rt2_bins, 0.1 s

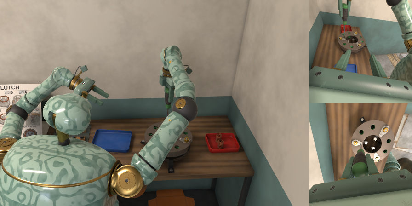R 611 -264 272, 2 1 -100, -78 -63 -2, 29. L 494 10 285, 0 -91 -42, -100 0 0, 52. Base. Camera -515 -482 991, 81 21 -55, 26 -97 2

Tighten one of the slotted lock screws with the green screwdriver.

0 129 129 127 128 128 128 255 128 128 128 128 128 128 134 128 128 128
